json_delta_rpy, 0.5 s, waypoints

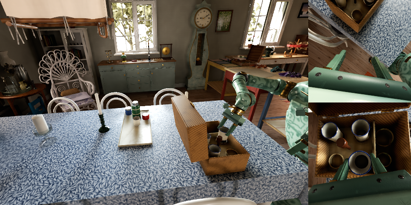R 639 -56 152, 49 11 -87, 22 -98 0, 56. L 500 204 255, 16 -30 -94, -88 -47 0, 76. Base. Camera 1079 594 683, -6 -90 -44, -100 8 -3

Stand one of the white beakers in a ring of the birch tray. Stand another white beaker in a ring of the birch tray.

{"right": {"position": {"x": 1.5, "y": -1.0, "z": -8.6}, "grip": 0.46}, "left": {"position": {"x": -0.2, "y": 0.0, "z": 0.0}}, "base": {"forward": 0.1, "left": 0.0, "turn_left": 0.0}}
